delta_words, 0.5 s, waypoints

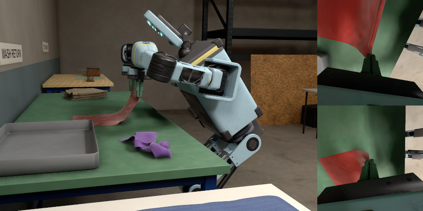R -146 195 1704, -4 100 -1, 98 4 22, 3. L -92 196 1478, -4 100 -1, 97 4 22, 3. Base. Camera 339, 0 17 99, 100 -1 0

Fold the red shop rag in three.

R left 1 down 2 tipright 1 close 2 L left 2 down 2 near 1 tipright 1 open 1
